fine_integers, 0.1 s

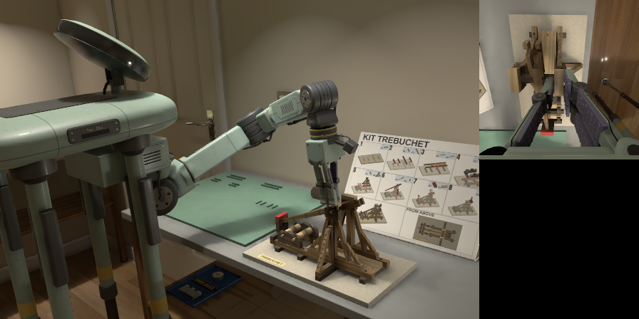R 427 -469 1032, 1 -11 -99, -100 -1 -1, 13. Base. Camera -460 -1110 1454, 65 71 -28, 71 -69 -8
42722,-46930,103193,21747,-21623,1229,1347,0,0,0

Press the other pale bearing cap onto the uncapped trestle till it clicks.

42719,-46919,102682,21743,-21627,1224,0,5,2,1
